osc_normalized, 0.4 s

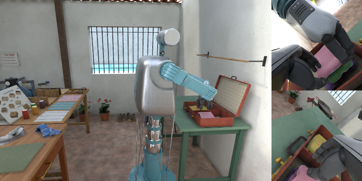R 445 120 124, 0 0 -100, 0 100 0, 27, tips 15 26 124, 21 68 126, 4 68 125. L 525 135 124, 0 0 -100, -1 100 0, 27, tips 15 -26 124, 21 -68 125, 4 -68 125. Base. Camera -255 -1202 682, 8 96 -27, 100 -8 0

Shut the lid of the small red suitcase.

[-0.011, -0.054, 0.049, 0.000, -0.003, -0.085, 0.43, 0.000, 0.000, 0.000, 0.000, 0.000, 0.000, 0.000, 0.000, 0.000, 0.000, 0.033, 0.047, 0.001, -0.001, 0.084, 0.42, 0.000, 0.000, 0.000, 0.000, 0.000, 0.000, 0.000, 0.000, 0.000, 0.000, 0.000, 0.000]
